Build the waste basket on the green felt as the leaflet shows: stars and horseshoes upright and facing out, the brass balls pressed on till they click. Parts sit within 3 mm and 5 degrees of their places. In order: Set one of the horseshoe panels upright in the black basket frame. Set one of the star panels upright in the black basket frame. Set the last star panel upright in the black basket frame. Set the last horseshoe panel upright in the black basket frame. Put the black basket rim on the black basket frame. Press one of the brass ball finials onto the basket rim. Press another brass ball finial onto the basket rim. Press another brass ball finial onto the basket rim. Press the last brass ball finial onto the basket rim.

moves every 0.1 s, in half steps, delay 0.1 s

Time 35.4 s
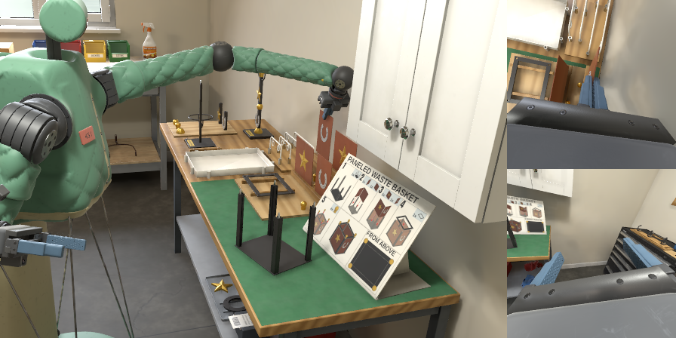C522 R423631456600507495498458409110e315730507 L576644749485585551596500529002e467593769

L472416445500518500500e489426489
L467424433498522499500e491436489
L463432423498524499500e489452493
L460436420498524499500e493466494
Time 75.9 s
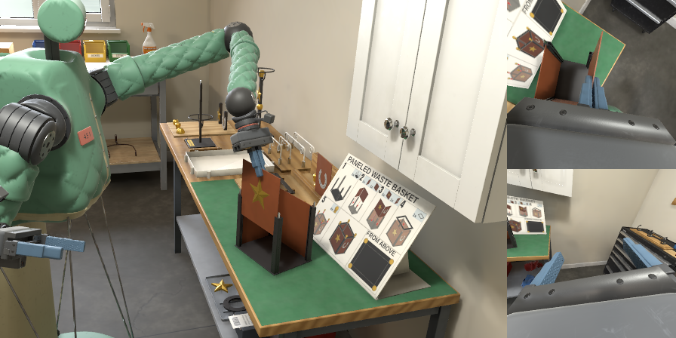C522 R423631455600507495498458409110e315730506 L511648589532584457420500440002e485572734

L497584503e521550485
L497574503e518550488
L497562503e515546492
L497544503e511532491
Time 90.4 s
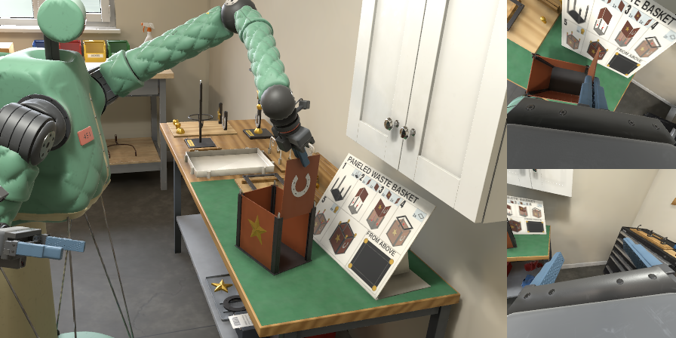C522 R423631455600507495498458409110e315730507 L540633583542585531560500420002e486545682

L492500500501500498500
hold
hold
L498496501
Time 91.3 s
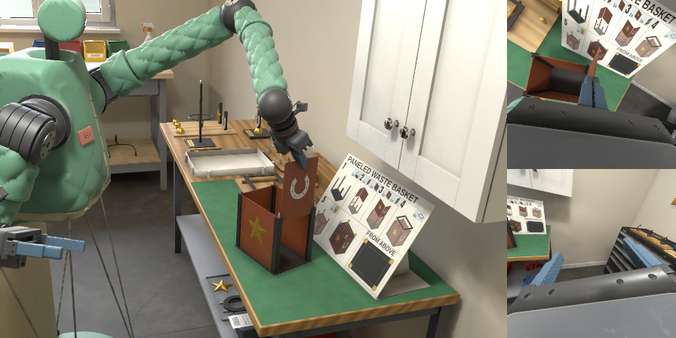C522 R423631455600507495498458409110e315730507 L539635583543584532560500420002e486545681

L496560501
L496576501
L497582503
L497586503e522548473
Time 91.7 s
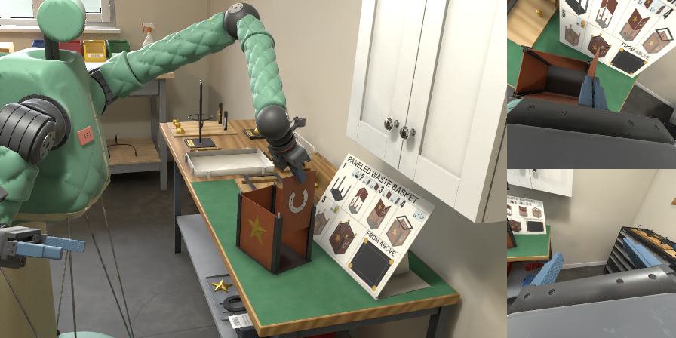C522 R423631455600507495498458409110e315730507 L539647583543584532560500420002e489551679

L497582503
L496576501
L496564501
L497546503
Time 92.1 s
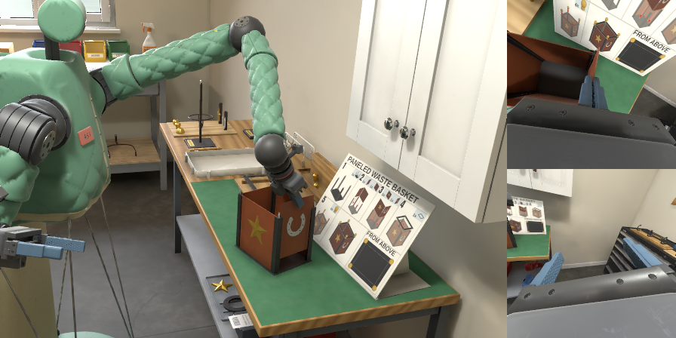C522 R423631455600507495498458409110e315730507 L539666583543584532560500420002e494561675

L497528503
L497514503
L498506501
hold
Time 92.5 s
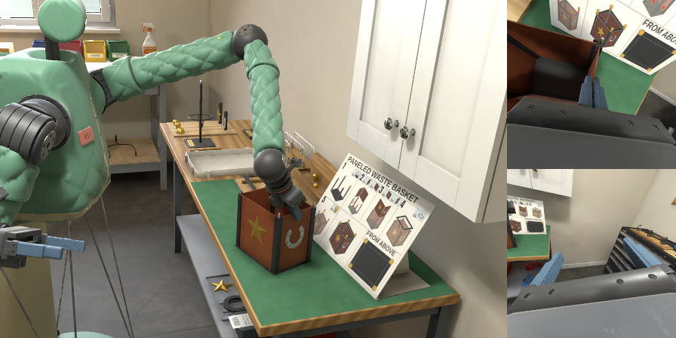C522 R423631455600507495498458409110e315730507 L538675583543584532560500420002e495565674

hold
hold
L497500503500500500526
hold
hold
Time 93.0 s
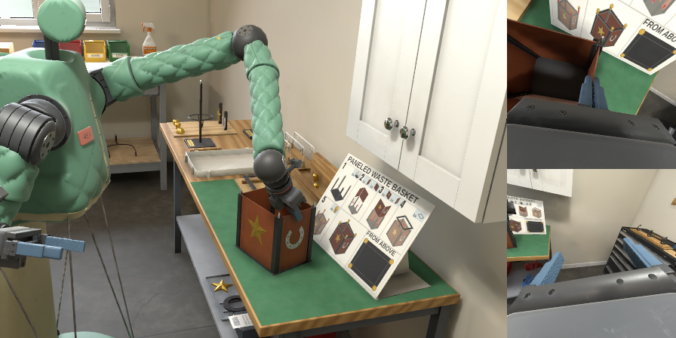C522 R423631455600507495498458409110e315730507 L538675583543584532560500420002e496566674

hold
L499496502
hold
L498490501
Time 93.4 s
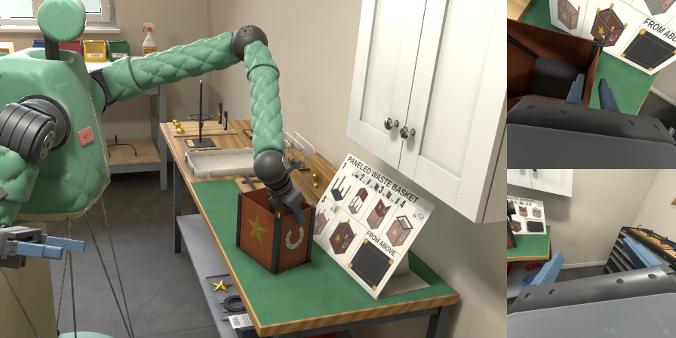C522 R423631455600507495498458409110e315730507 L539675583543584532560500420028e496566674

L497480503
L499460504
L498440506e488470505
L497432518500502500500
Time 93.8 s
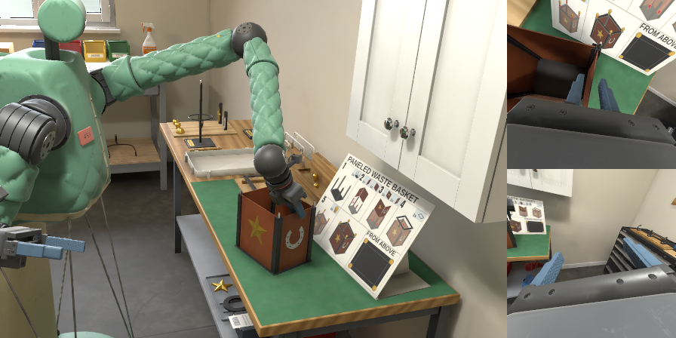C522 R423631455600507495498458409110e315730507 L539670583543584533560500420028e495564675

L494434536498504499500
L493452562498506499500
L493470587499508502500
L493486602499508502500e484486589
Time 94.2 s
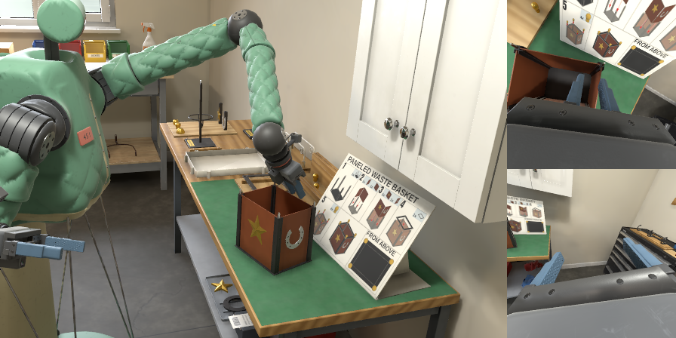C522 R422631455600507495498458409110e315730507 L538658592544584530557500418028e491555684

L491496608499508502500e482490595
L489498609499508502500e479496598
L489498609499508502500e475500597
L489506607499506502500e474506596
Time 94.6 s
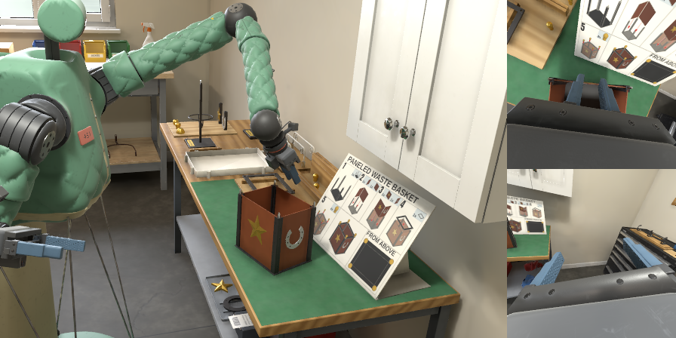C522 R422631455600507495498458409110e315730507 L536658615545585527552500414028e486552707

L491514609500506500500e473514598
L490526605500508500500e475528597
L491538599499508502500e481562607
L491546599499508502500e481580609
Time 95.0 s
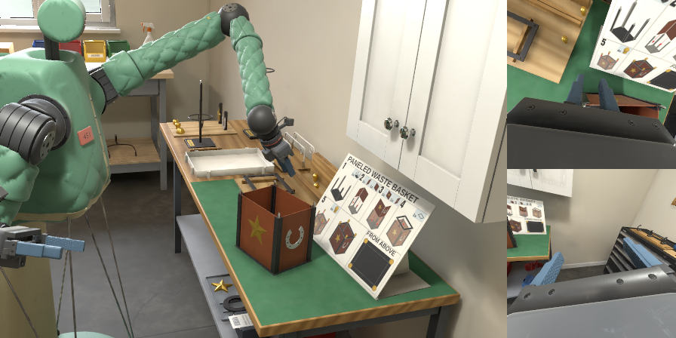C522 R422631455600507495498458409110e315730507 L534662637546586524547500412028e480554728

L491550599499508502500e475592613
L490548597499508502500e468584603
L489552599499508502500e459594605
L490550597500508500500e451580596
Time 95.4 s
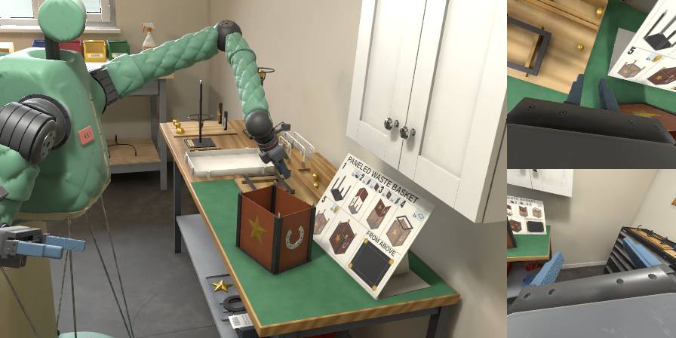C522 R423631455600507495498458409110e315730507 L533673658545587521542500409028e474572753

L491552599500508500500e445566587
L491550595499508502500e439572585
L492550597499508502500
L491550595500508500500
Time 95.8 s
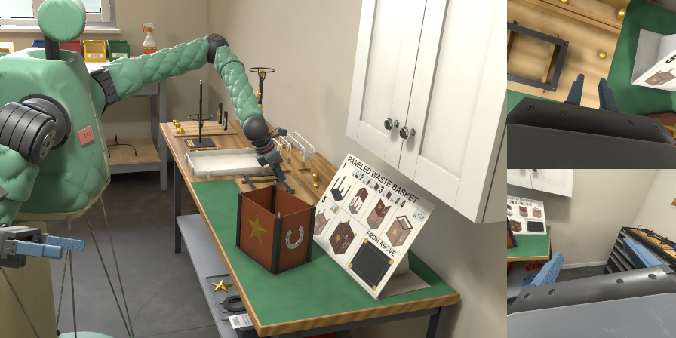C522 R422631455600507495498458409110e315730507 L531685678546587518536500407028e461588773

L492548589500506500500e432562566
L491548576500506500500e439558556
L494544559500504500500
L497530532500502500500
